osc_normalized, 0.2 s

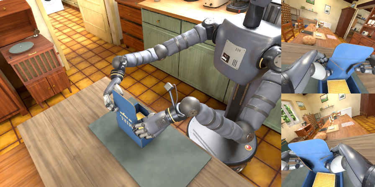R 745 -1 173, -10 81 -58, 99 14 4, 8, tips 15 39 123, 21 62 125, 4 63 125, -13 66 121, -28 59 109. L 712 119 166, 39 -69 -61, -90 -43 -9, 14, tips 15 -35 124, 21 -64 125, 4 -65 125, -13 -66 121, -28 -62 109. Base. Camera 853 574 766, -26 -69 -68, -90 42 -9

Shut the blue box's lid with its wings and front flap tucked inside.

[0.000, 0.000, 0.000, 0.000, 0.000, 0.000, 1.00, 0.000, 0.000, 0.000, 0.000, 0.000, 0.000, 0.000, 0.000, 0.000, 0.000, 0.000, 0.000, 0.000, 0.000, 0.000, -0.030, 0.115, 0.035, 0.142, -0.051, 0.047, 0.32, -0.001, 0.097, -0.001, 0.000, -0.063, 0.000, 0.000, -0.056, -0.001, 0.000, -0.060, 0.000, 0.000, -0.066, 0.000, 0.000, 0.000, 0.000]
